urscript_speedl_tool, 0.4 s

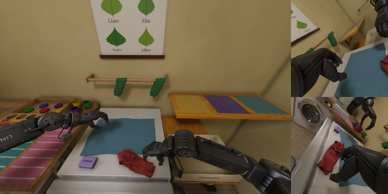R 34 478 223, -2 100 1, -93 -3 36, 55, tips 13 6 105, 18 74 105, 3 74 105, -10 73 102, -23 75 92. L -220 386 355, 32 91 27, -69 42 -59, 29, tips 12 -19 105, 18 -60 106, 3 -60 105, -10 -61 102, -24 -62 92. Base. Head 0 32. Camera 667, 0 53 85, 100 0 0

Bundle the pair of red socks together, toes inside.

speedl(in_tool([0.010, 0.025, 0.049, 0.04, 0.00, -0.06]), a=5) # right
rq_move(141) # right
set_thumb([0.001, 0.012, 0.000]) # right
set_index([0.000, -0.014, -0.001]) # right
set_middle([0.000, -0.012, 0.000]) # right
set_ring([0.000, -0.012, 0.000]) # right
set_little([0.000, -0.008, 0.000]) # right
speedl(in_tool([0.000, 0.000, 0.000, 0.00, 0.00, 0.00]), a=5) # left
rq_move(163) # left
set_thumb([0.000, 0.000, 0.000]) # left
set_index([0.000, 0.000, 0.000]) # left
set_middle([0.000, 0.000, 0.000]) # left
set_ring([0.000, 0.000, 0.000]) # left
set_little([0.000, 0.000, 0.000]) # left
set_base([0.000, 0.000, 0.000])
set_head([0.00, 0.00])
